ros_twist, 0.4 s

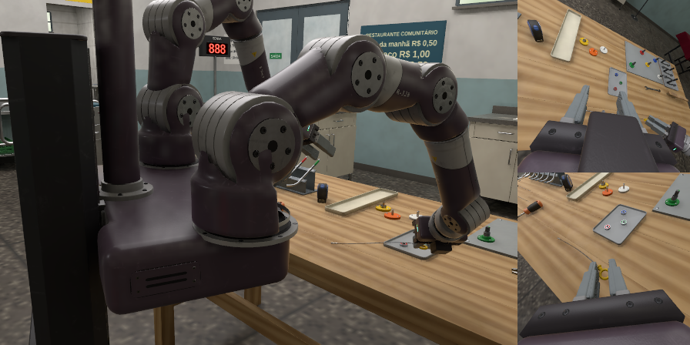R 606 28 101, 36 72 -59, 89 -46 -1, 20. L 517 332 261, 82 2 -57, 24 -92 31, 52. Base. Camera -135 -644 482, 41 88 -24, 91 -42 2

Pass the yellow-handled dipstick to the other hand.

right_twist: {linear: {x: 0.004, y: 0.063, z: 0.172}, angular: {x: 0.12, y: 0.14, z: -0.27}}
right_gripper: {position: 0.000}
left_twist: {linear: {x: 0.091, y: -0.029, z: -0.018}, angular: {x: 0.72, y: 0.09, z: -0.57}}
left_gripper: {position: 0.052}
cmd_vel: {linear: {x: 0.000, y: 0.000}, angular: {z: 0.000}}
